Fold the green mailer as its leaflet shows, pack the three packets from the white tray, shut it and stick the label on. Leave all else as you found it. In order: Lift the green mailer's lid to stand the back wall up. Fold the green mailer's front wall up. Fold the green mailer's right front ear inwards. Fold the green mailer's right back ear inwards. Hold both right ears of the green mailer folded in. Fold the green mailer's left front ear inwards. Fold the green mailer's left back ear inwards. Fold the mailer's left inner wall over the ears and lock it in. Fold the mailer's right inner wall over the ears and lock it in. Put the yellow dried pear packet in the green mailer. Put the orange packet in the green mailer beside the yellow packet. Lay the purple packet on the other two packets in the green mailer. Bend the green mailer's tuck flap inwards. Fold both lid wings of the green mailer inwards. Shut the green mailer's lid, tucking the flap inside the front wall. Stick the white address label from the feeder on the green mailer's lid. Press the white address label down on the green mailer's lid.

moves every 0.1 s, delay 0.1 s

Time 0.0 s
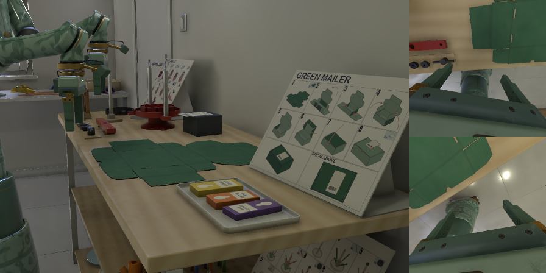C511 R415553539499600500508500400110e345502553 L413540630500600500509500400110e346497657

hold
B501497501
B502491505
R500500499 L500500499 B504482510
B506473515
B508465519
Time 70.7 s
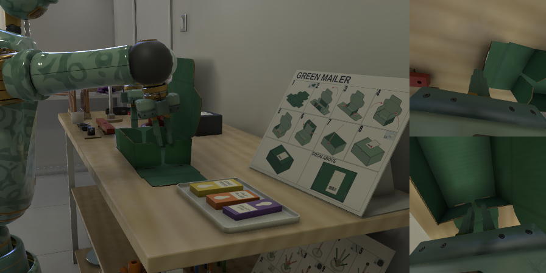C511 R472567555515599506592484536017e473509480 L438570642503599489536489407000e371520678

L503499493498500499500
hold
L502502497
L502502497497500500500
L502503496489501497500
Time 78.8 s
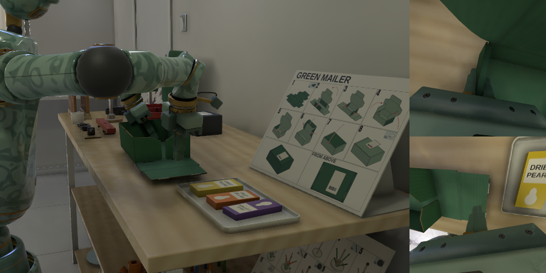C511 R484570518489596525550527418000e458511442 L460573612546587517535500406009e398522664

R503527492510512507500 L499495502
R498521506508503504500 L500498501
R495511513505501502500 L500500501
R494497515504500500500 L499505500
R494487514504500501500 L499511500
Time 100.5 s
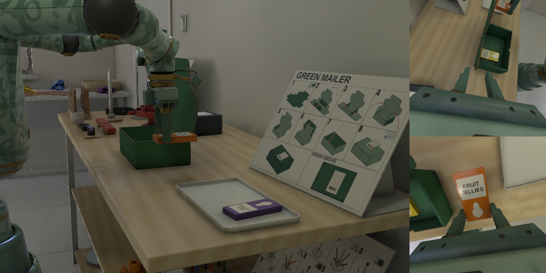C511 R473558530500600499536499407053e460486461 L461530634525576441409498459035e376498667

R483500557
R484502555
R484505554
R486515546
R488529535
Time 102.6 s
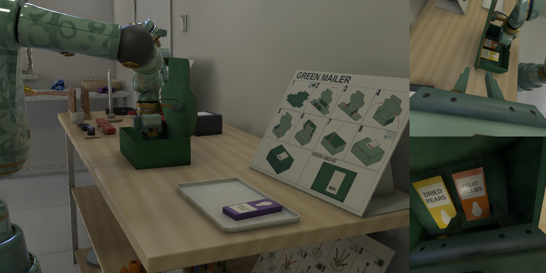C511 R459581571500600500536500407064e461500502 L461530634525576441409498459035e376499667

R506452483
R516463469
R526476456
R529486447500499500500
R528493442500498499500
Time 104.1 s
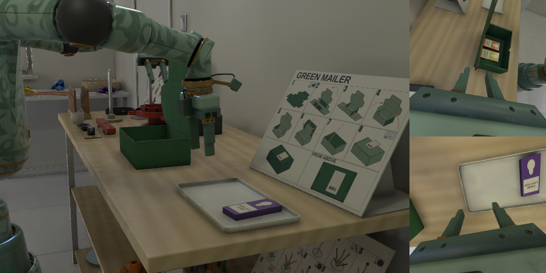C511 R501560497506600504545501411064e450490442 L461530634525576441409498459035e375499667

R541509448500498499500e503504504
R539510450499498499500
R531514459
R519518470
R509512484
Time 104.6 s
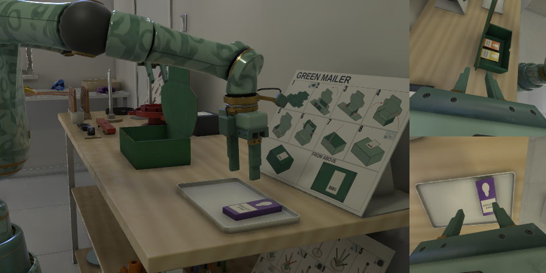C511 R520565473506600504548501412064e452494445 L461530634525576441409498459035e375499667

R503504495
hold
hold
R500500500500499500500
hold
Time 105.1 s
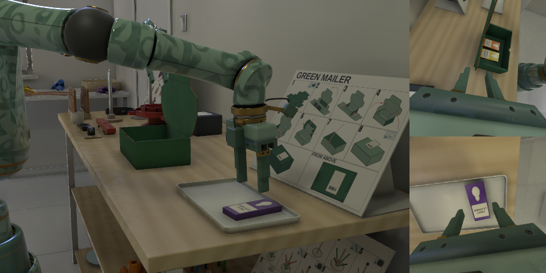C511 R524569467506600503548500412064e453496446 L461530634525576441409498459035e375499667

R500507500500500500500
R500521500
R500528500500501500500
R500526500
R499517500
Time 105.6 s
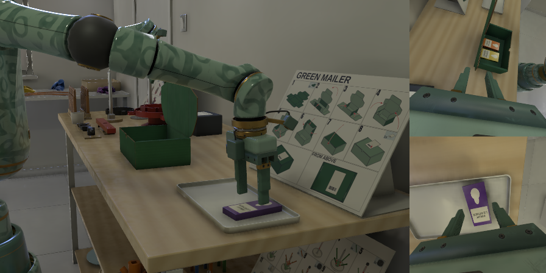C511 R524577467506600503548500412064e454500449 L461530634525576441409498459035e376499667

hold
hold
R500499500
hold
hold
R500499500500500500460
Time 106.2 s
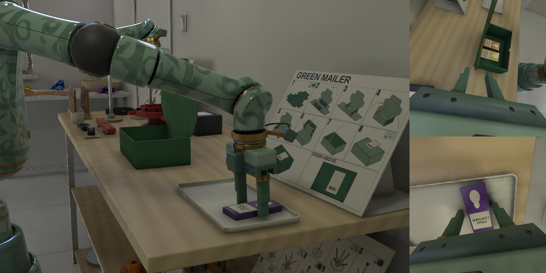C511 R524582467506600503548500412064e454503450 L461530634525576441409498459035e376499667

R500499500500500500460
R499499500500500500460
R499499499500500500490
R500492499500500500490
R500478500500500500490
R491472512
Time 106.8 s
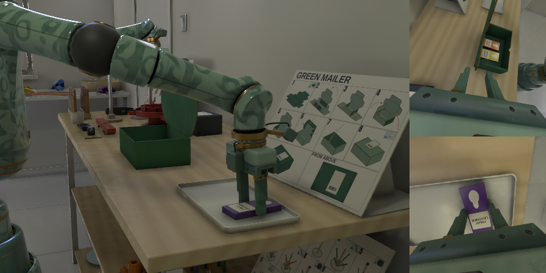C511 R524580466506600503548500412049e454502450 L461530634525576441409498459035e376499667

R477477531500501500500e491482482
R466484544500502500500e493484485
R462486550500503501500
R462486551501503501500
R463485551501502501500
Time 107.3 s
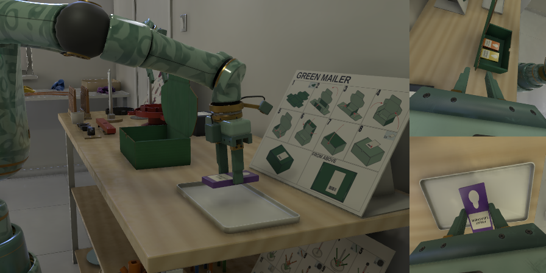C511 R514570480507600503546499411049e450494442 L461530634525576441409498459035e375499667

R462485551501502501500
R462486551500502501500
R462486551500502501500
R463486551500502501500e514489523
R467488554500503500500
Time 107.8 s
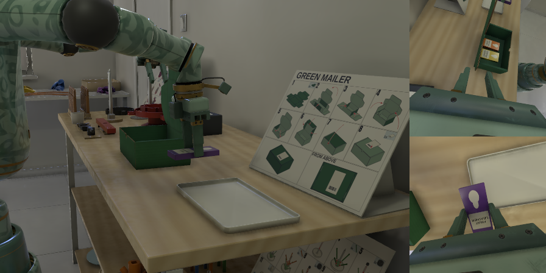C511 R492562509507600503542500409049e453490446 L461530634525576441409498459035e376499667

R473492557500503500500
R478496560
R482498561501502501500
R483499560501502500500
R483500560
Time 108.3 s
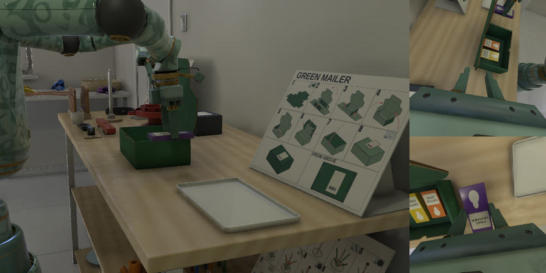C511 R477558540507600502537499407049e462487469 L461530634525576441409498459035e376499667

R482502558501501500500
R482504556
R483508552
R484514548
R487525538
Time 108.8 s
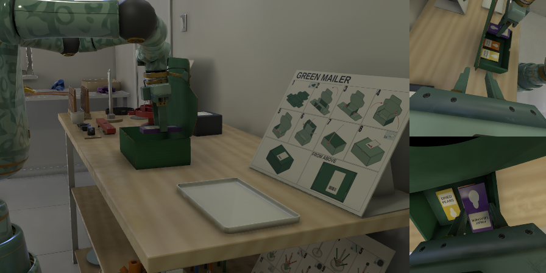C511 R467560570506600502536499407049e463488499 L461530634525576441409498459035e376498667

R492537525
R496538512
R499529504
R500517500
R500507499
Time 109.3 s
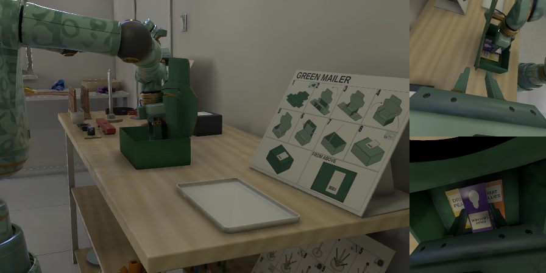C511 R463575582506600502536500407049e458499512 L461530634525576441409498459035e376499667

hold
hold
R500501500500500499511
hold
hold
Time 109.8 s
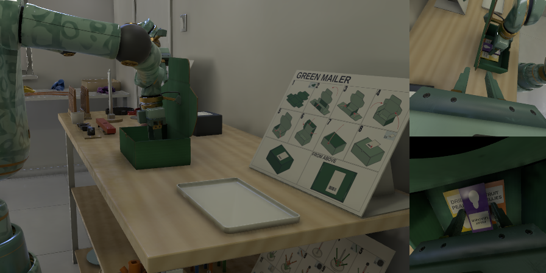C511 R463578582507600502536500407060e458500512 L461530634525576441409498459035e375499667

hold
R500488499
R500468499
R500451493502494501500
R501444481505484504500
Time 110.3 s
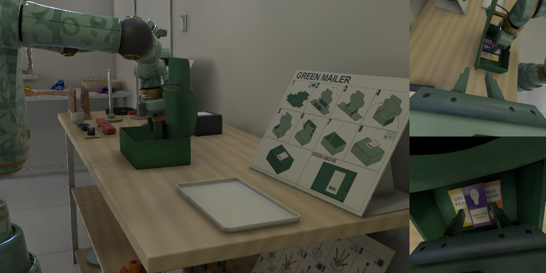C511 R463569582507600503537500407060e459497511 L461530634525576441409498459035e376499667

R502442471507475505500
R503441466508471506500
R507444469511467503500
R514448476517462496500
R519452481522458491500
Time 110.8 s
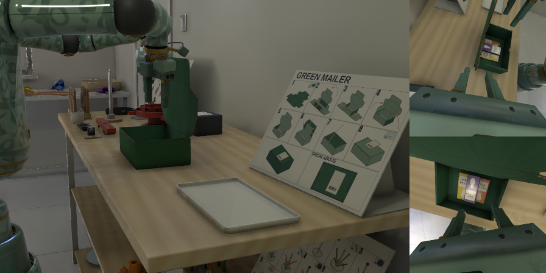C511 R466539568496598521577517438060e464485486 L461530634525576441409498459035e376499667

R521454482524457489500
R522454483525456489500
R521454483525457489500
R524458489521463490500
R530468499515475493500
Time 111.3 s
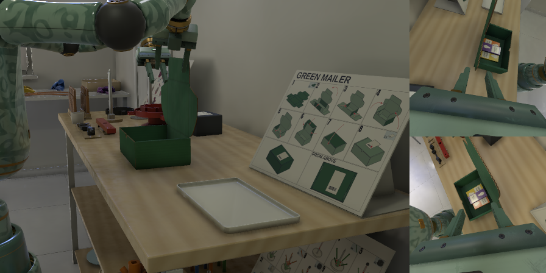C511 R478514559482582555598509518060e461491466 L461530634525576441409498459035e375499667

R530484511508486496500 L500502498
R523500519 L502507495
R511513523501499499500 L503512490
R499523523 L504516485
R492529523 L504518482
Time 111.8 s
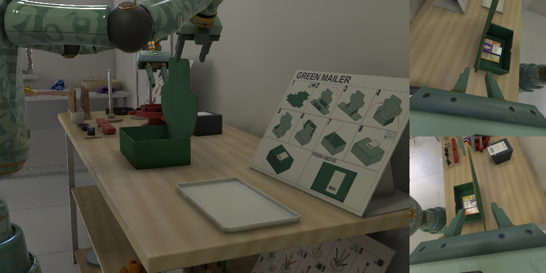C511 R489512567475576559593502537060e463492477 L462534631525576441409498459035e376500666

R490530524 L504519482
R492523519 L503514486
R496511509 L501507493
hold
hold
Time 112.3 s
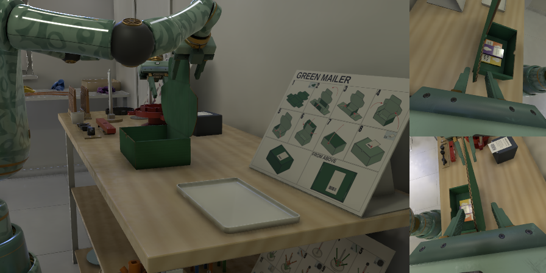C511 R485523576475577559593502536060e463499483 L464541625525576441409498459035e378505664

hold
hold
R499499500500500500460 L500499500500500500465
R499499500500500500460
R499499500500500500460
R500499499500500500480
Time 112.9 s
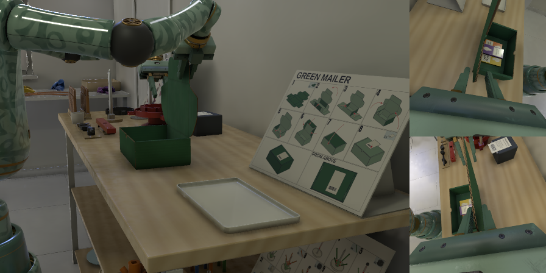C511 R485523576475576560593502536007e463499483 L464541625525576441409498459035e379505664

hold
hold
hold
hold
R499500500501501497500
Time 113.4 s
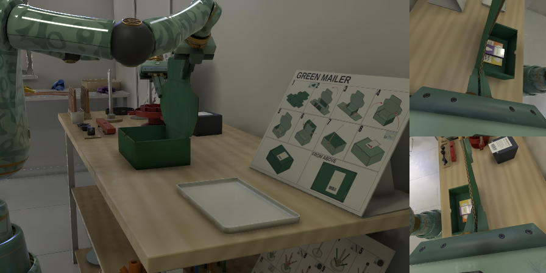C511 R485523575475576559593502537002e463499483 L465541625525576441409498458002e379505664

R498500500505501486500
R497501499510501473500
R496502498512501466500
R496503498513501465500
R497504498513500465500
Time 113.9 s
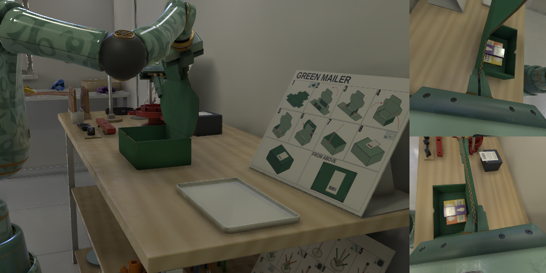C511 R483523575504570571586461533002e461505472 L465541625526576441409499458002e378505664

R497504499513500465500
R497505499513501466500
R498505500513501466500
R498505500513501465500
R499505500513501465500
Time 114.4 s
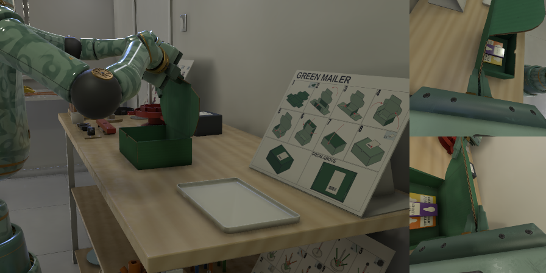C511 R482525574539535585543411516002e450523459 L465541625526577441409499458002e378505664

R499504500513501465500
R500504501513501466500
R500504501513502465500
R500504501512502467500
R499504501508502480500
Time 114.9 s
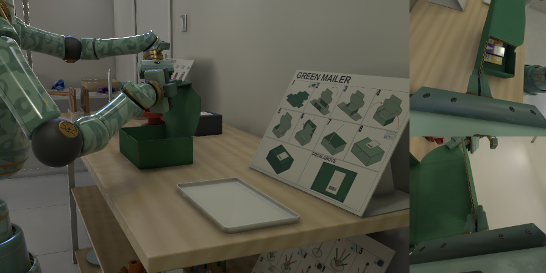C511 R481527574544484588481402492002e431546459 L465541625526577442409499458002e379504664

hold
R500500501501502499500
hold
R501500500500501502530
R501497499495501516500
R500494495490501530500
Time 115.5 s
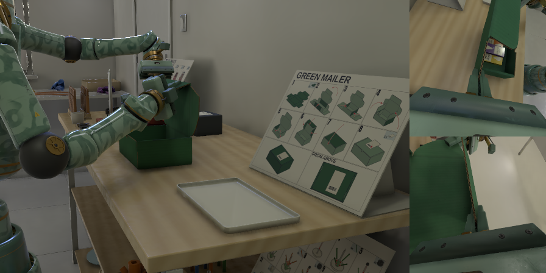C511 R481528574543476587471405488008e423553464 L464541625525577442409499458002e379504664

R498493488486501537500e549443469
R497492482485501538500e544437473
R496488472485500537500e534432472 L499499500
R497483463486499534500
R499481458489499527500
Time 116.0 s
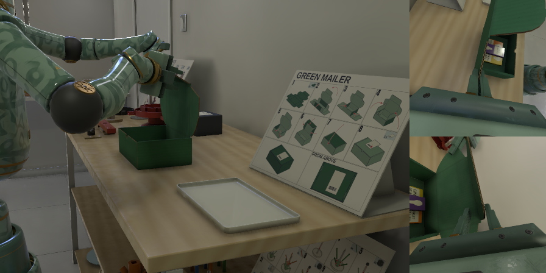C511 R481523566544526586533406511032e444524449 L465541625525577441409498459002e379504664

R504481457491500523500
R516487461490500525500
R528494469489500529500
R528508480489500534500
R522521491489501537500
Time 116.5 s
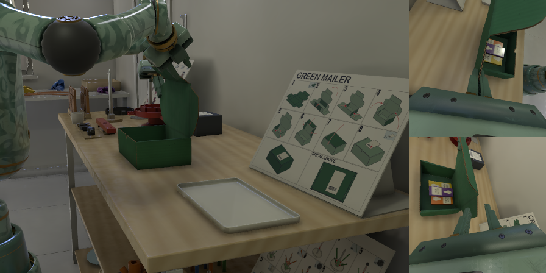C511 R487517546522560577573437528032e447500439 L464541625525577442409498459002e379504664

R518530497487502538500
R515533500487502536500
R508531507491501525500
R499528514496501511500
R494526518498501503500
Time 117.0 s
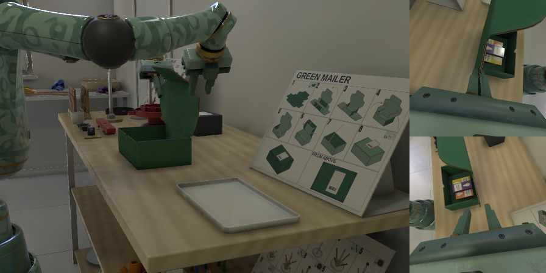C511 R496531544482576562594496533032e458499458 L464541625525577441409498459002e379504664

R493524519
R495516513
R498506505
hold
hold
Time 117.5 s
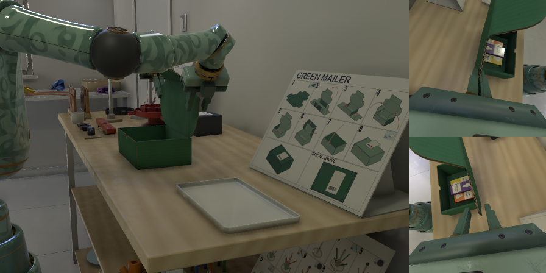C511 R494542552478577560595502533032e459504464 L464541625525577441409498459002e379504664

hold
hold
R495500499500514500468 L493499496499484500500
R489500500499529500500 L486499491500469500500e463495520
R484498500499535499500 L483499488500464500500
R484498502500536499500 L485500487500465501500
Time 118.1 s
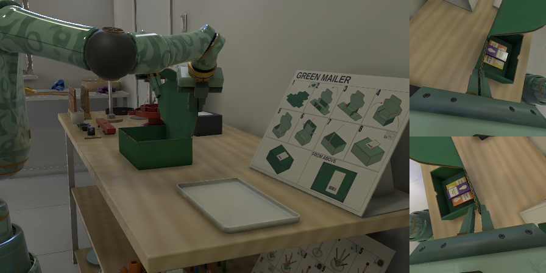C511 R492543552491577563599502512003e457504457 L462541623538577449421499439002e371504668

R486500503500535500500 L489501486500465501500
R486500505500535500500 L491501485500465501500
R487499507499535500500 L494500484500466501500
R488499509499535500500 L496500484500465501500
R490500510499534500500 L499500484500465501500
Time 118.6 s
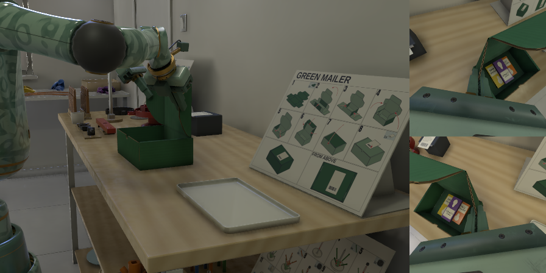C511 R484542553532577554585501448002e455501452 L457541616562577485477499403002e367501670

R491500511500534499500 L501500484500466501500
R492499512500532498500 L502501485501468499500
R492500511501529497500 L501502486501471497500
R490504504504517491500 L496506489503483491500
R487509498506505485500e498515506 L489510492506494485500
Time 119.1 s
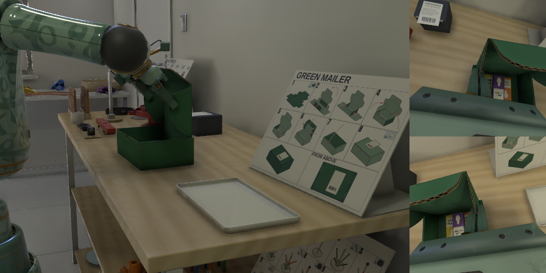C511 R478542559560576525539500408002e462502474 L457541608560576525539500408002e389501658

R485512495507500482500e494521497 L485513493507500482500
R486513495506500483500 L486515494506500483500
R488515495505500484500 L487517494506500484500
R489517496505500485500 L488518495505500485500
R490518496505500486500 L489520495504500487500e488532493
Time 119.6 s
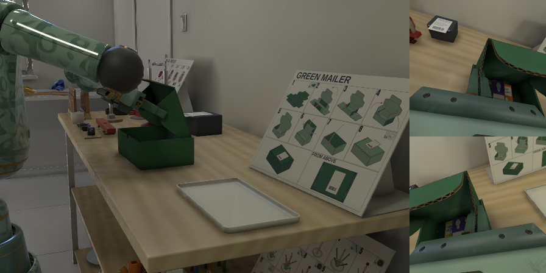C511 R471548556581549531534503406002e458514474 L451547605579548537543498410002e388514654

R491519497504500486500 L490522496504500487500e485533493
R493521498504499486500 L491524497504501487500e485530493
R495520499504499488500 L492523498504501489500e487525493
R498514500501500493500 L495517499502501494500e491515496
R500506501 L498510500e496504499
